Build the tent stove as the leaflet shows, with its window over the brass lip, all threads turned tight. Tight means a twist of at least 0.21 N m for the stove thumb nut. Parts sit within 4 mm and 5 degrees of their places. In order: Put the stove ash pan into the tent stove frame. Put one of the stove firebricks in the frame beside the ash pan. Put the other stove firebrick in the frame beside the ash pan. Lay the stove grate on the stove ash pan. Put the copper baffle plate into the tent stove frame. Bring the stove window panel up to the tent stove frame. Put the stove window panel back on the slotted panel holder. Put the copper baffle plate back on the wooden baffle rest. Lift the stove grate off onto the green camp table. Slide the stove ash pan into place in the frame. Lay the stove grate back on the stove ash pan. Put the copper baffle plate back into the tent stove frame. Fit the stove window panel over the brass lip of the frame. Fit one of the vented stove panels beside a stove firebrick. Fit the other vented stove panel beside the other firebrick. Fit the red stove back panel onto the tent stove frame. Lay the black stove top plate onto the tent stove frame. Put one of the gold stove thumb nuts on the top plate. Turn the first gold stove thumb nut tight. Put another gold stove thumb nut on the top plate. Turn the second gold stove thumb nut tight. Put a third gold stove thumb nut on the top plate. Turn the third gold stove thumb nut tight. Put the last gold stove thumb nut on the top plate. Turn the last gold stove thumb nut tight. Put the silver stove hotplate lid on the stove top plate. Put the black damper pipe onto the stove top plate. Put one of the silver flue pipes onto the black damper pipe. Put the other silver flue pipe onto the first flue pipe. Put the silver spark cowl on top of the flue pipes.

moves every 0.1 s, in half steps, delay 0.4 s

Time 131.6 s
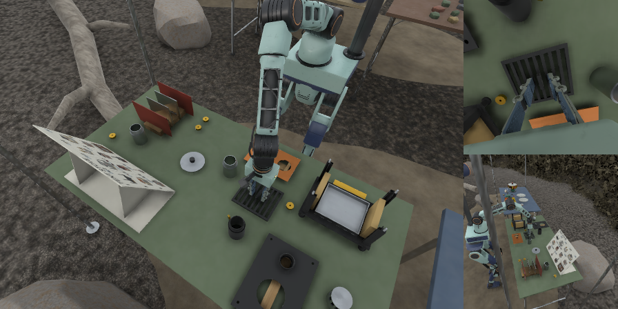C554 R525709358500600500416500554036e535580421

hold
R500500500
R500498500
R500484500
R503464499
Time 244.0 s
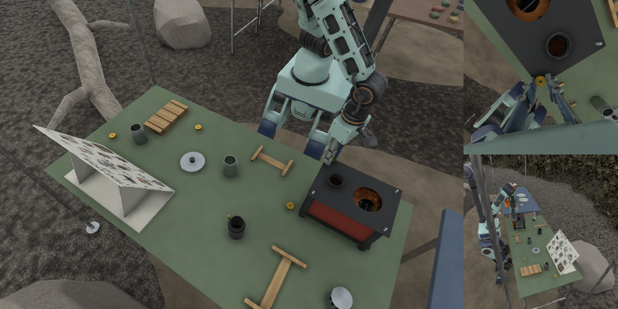C554 R584671370499600500416500446025e540543418

R500502500501604503500
R500502500501604503500e539488502
R498502499501602503500
R498502499500604504500
R498502499500604504500e531492501
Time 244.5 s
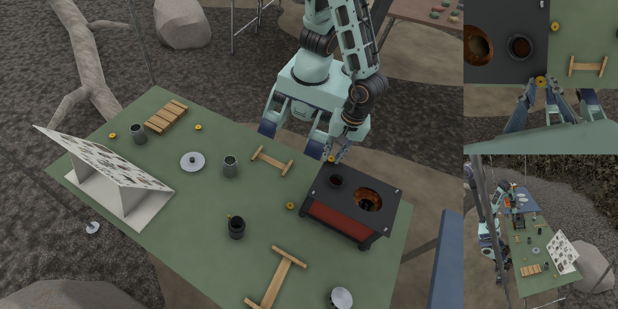C554 R584671370500600500407500538025e552536420

R498502499501604503500
R497502501501602503500
R497502501501600503500
R497502501501588503500
R497502501501568503500
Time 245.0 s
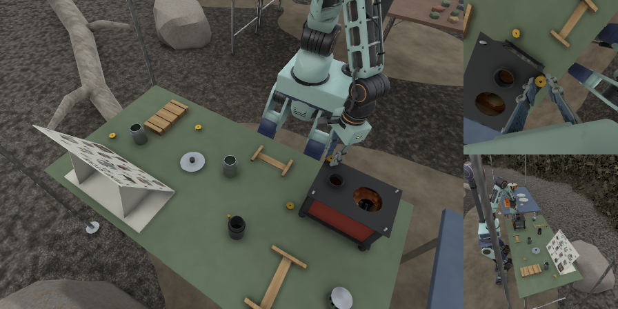C554 R585670370499600500479500598025e562533422

R497502501501536503500
R497502501499512502500
hold
hold
R497502501502494501512
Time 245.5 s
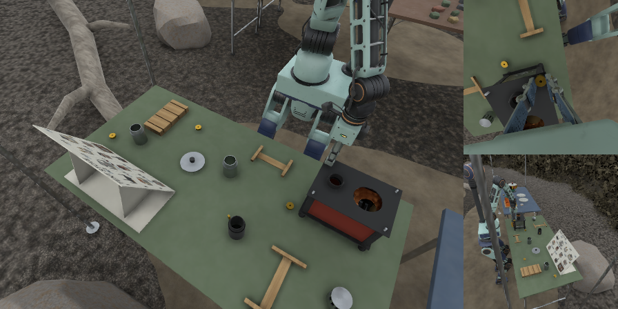C554 R585670370500600500558500581025e568532422

R497502501502488501500
R500502500500474500500
R502500501500456500500e485502499
R501500503500430500500
R500500500501408498500
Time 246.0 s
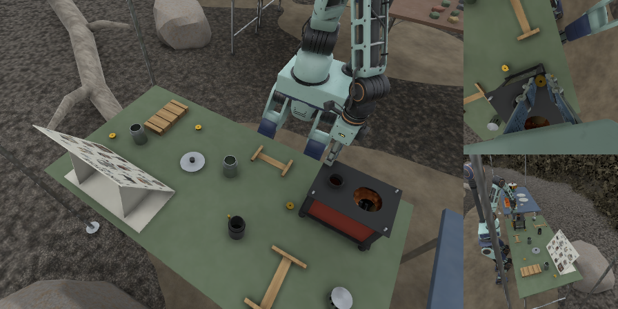C554 R584671370499600500562500578027e569532422

R500500500501398498500
R498500499499398497500
R500500500499396497500e465508498
R500500500500396500500
R500500500500396500500
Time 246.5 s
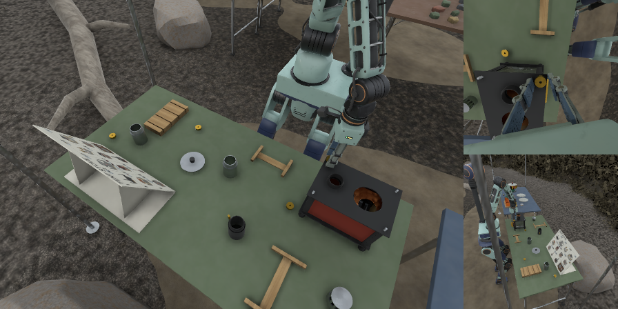C554 R584671370499600501515499599037e565533422

R502500501501396498500e461514493
R500500500501398498500
R498500499501398498500
R501500498501396498500e455522495
R500500500501396498500
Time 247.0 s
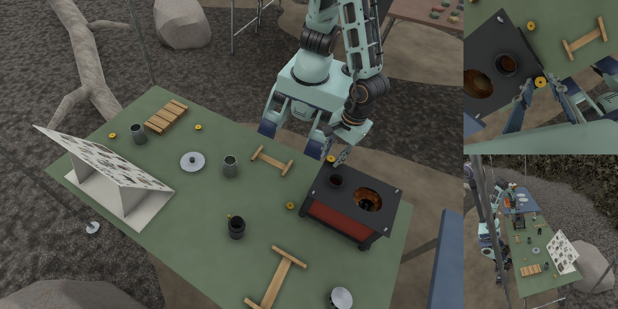C554 R584671370499600500427499568037e557535421

R500500500500396500500
R500500500500396500500e451526490
R500500500501396498500
R500500500501396498500
R500500500501398498500e453536491
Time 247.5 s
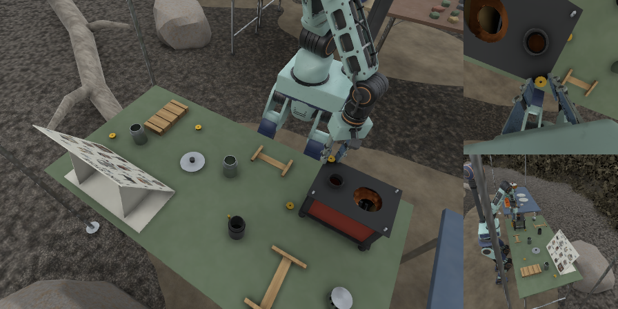C554 R584671370499600501402499479037e545540419

R500500500500398500500
R498500499498396499500e455540490
R502500501501396498500
R500500500501396498500
R500500500500398500500e464542490
